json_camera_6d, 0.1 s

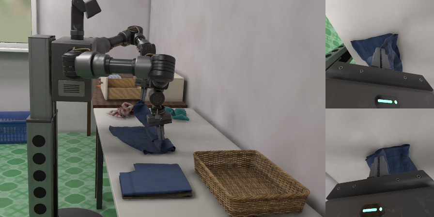R -7 140 1812, 11 94 33, -97 17 -17, 3. L -117 -55 2200, -16 97 19, 97 19 -17, 2. Base. Camera 666, 6 -97 -24
{"right": {"position": [-0.007, 0.140, 1.812], "rotation": [0.216, 0.299, -0.929, -0.971, 0.170, -0.171], "gripper": 0.003}, "left": {"position": [-0.117, -0.055, 2.200], "rotation": [0.197, -0.158, 0.968, 0.967, 0.191, -0.166], "gripper": 0.002}, "base": [0.000, 0.000, 0.000]}

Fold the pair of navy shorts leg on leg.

{"right": {"position": [0.005, 0.128, 1.811], "rotation": [0.218, 0.313, -0.924, -0.973, 0.146, -0.180], "gripper": 0.004}, "left": {"position": [-0.101, -0.075, 2.198], "rotation": [0.051, -0.162, 0.985, 0.987, 0.157, -0.025], "gripper": 0.002}, "base": [0.000, 0.000, 0.000]}
